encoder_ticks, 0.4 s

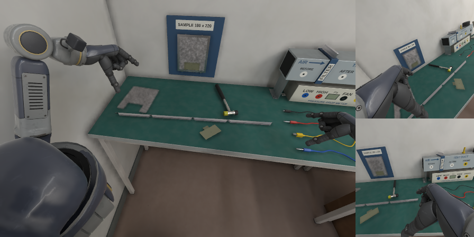R joints 51 64 -64 80 87 -54 21, 618 -164 198, 5 70 -71, 99 7 14, 72, tips 15 -12 123, 15 106 124, 6 44 74, -10 40 66, -22 39 60. L joints 85 65 -31 104 83 -93 11, 419 414 323, 32 -30 -90, -95 -9 -30, 72, tips 15 12 123, 15 -106 124, 6 -44 74, -10 -40 67, -21 -39 60. Torso joints 591. Base. Head 30 45. Camera 103 41 594, 61 35 -71, 50 -87 0
2632,2780,1324,2962,3037,1437,2286,72,15,-12,123,15,106,124,6,44,74,-10,40,66,-22,39,60,3014,2793,1690,3233,2997,995,2173,72,15,12,123,15,-106,124,6,-44,74,-10,-40,67,-21,-39,60,591,0,0,2048,2390,2565

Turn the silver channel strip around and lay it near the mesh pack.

2632,2785,1323,2964,3038,1436,2291,72,15,-12,123,15,106,124,6,43,75,-10,40,66,-21,39,60,3014,2799,1691,3231,3001,994,2177,72,15,12,123,15,-106,124,6,-43,75,-10,-40,66,-21,-39,60,580,0,0,2048,2390,2565
